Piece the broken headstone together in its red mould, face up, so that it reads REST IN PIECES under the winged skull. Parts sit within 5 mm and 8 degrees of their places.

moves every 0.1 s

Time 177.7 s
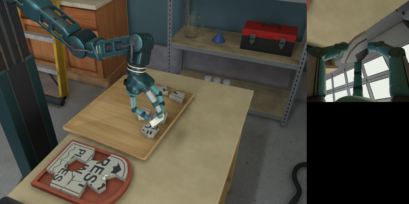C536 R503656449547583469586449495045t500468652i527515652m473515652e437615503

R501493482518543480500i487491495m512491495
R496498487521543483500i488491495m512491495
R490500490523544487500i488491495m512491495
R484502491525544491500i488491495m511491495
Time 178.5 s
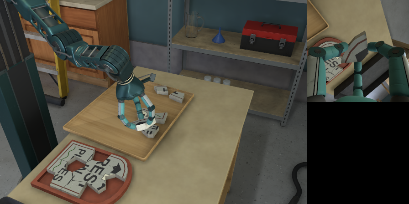C536 R488658442525594476494477403045t500468652i527515652m473515652e428608487

R455509498525544508500i488491495m511490495
R452509497523544510500i488491495m511490495
R455508494518545509500i488491495m511490495
R461506490513547508500i488490495m511490495
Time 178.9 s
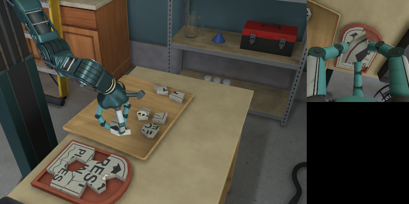C536 R468661440504600496436500423045t500468652i527515652m473515652e418614482

R474503482508549505500i488490495m511490495
R486501476503551502500i488490495m511490495
R492500473500551501500i488490495m511490495
R493500472500551500500i488490495m511490495
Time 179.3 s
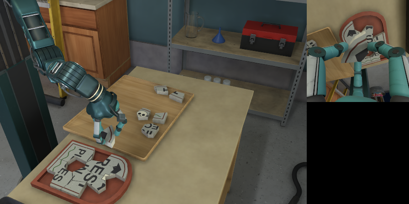C536 R462662430500600501401500486045t500468652i527515652m473515652e411621482

R492500472499550500500i488490495m511490495
R492500473499548500500i488490495m511490495
R493500476499544500500i488490495m510490495
R495499480499537500500i488490495m510489495
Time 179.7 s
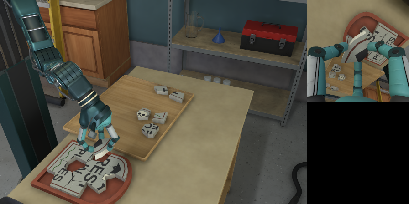C536 R459662419501600501413500550045t500468652i527515652m473515652e410622482

R497499486499527501500i489490495m510489495
R498500491500518501500i489490495m510489495
R499500495500510500500i489490495m510489495
Ri489490495m510489495
